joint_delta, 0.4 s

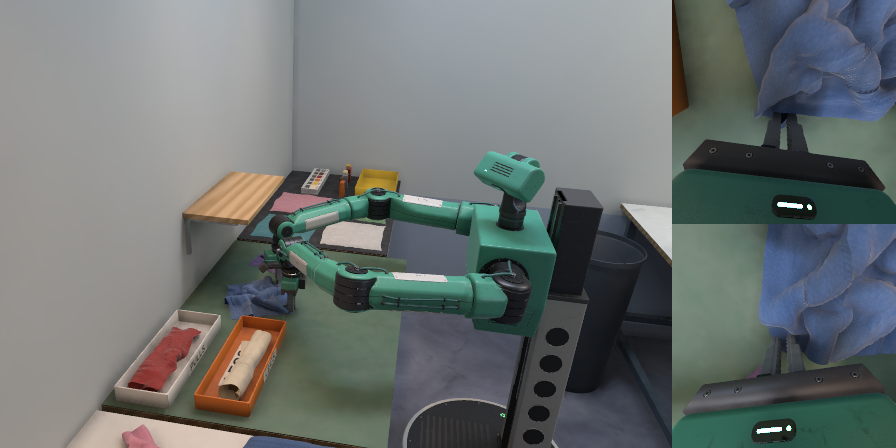R joints 92 9 -99 51 98 -84 -81, 764 -66 814, 0 1 -100, 85 53 0, 10. L joints 95 19 -102 74 98 -81 58, 691 77 814, 0 -1 -100, 7 -100 1, 10. Torso joints 484. Base. Camera 322 1537 1754, 15 -91 -39, -98 -18 5

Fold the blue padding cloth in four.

R498498502495501501497491 L499505499504498501499492 B500500500
